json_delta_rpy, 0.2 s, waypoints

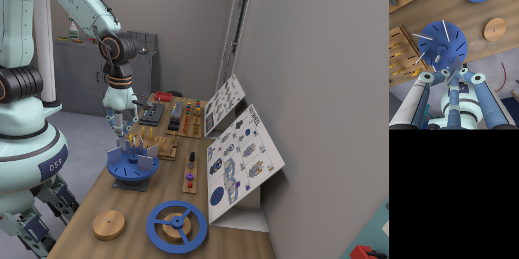R 358 -49 214, 0 1 -100, -70 -71 -1, 0, tips 0 -9 147, 5 4 146, -5 4 146. Base. Camera 607 -606 569, -4 88 -47, 98 12 14

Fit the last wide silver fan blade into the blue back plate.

{"arm": {"position": {"x": 17.4, "y": -23.5, "z": -28.2}, "rotation": {"roll": -0.7, "pitch": -0.2, "yaw": -12.6}, "grip": 0.16, "thumb": {"thumb_x": 0.0, "thumb_y": 21.2, "thumb_z": -12.8}, "index": {"index_x": -25.0, "index_y": -15.8, "index_z": -20.8}, "middle": {"middle_x": 23.5, "middle_y": -14.7, "middle_z": -20.3}}}
